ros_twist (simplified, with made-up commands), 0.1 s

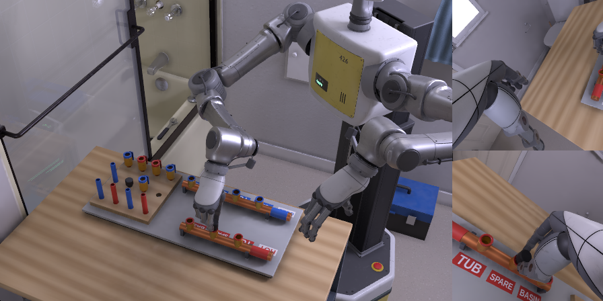R 663 171 101, -1 0 -100, 82 57 -1, 10, tips 16 32 134, 18 66 135, 7 49 67, -11 46 60. L 525 457 304, 0 0 -100, -100 0 0, 104, tips 9 10 133, 25 -112 135, 6 -113 135, -11 -113 131. Base. Camera 1162 1071 1230, -39 -66 -64, -86 52 0

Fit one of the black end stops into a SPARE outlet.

right_twist: {linear: {x: 0.003, y: 0.006, z: -0.054}, angular: {x: 0.00, y: 0.00, z: 0.00}}
right_gripper: {position: 0.000}
right_thumb: {thumb_x: 0.011, thumb_y: 0.035, thumb_z: -0.013}
right_index: {index_x: 0.005, index_y: -0.038, index_z: -0.018}
right_middle: {middle_x: 0.000, middle_y: 0.000, middle_z: 0.000}
right_ring: {ring_x: 0.000, ring_y: 0.000, ring_z: 0.000}
left_twist: {linear: {x: 0.000, y: 0.000, z: 0.000}, angular: {x: 0.00, y: 0.00, z: 0.00}}
left_gripper: {position: 0.104}
left_thumb: {thumb_x: 0.000, thumb_y: 0.000, thumb_z: 0.000}
left_index: {index_x: 0.000, index_y: 0.000, index_z: 0.000}
left_middle: {middle_x: 0.000, middle_y: 0.000, middle_z: 0.000}
left_ring: {ring_x: 0.000, ring_y: 0.000, ring_z: 0.000}
cmd_vel: {linear: {x: 0.000, y: 0.000}, angular: {z: 0.00}}
